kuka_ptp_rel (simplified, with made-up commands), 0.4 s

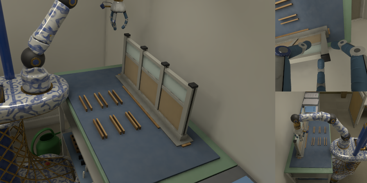R joints -5 29 14 56 -7 96 -29, 558 111 373, 1 0 -100, 70 71 0, 51, tips 0 -33 147, 29 17 147, -29 17 147. Torso joints 584. Base. Camera -50 -1237 818, 44 74 -51, 88 -46 9

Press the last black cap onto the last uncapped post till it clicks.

PTP_REL {A1 1.22, A2 -11.98, A3 0.69, A4 15.34, A5 2.57, A6 -3.51, A7 1.05}
GRIP(50.6)
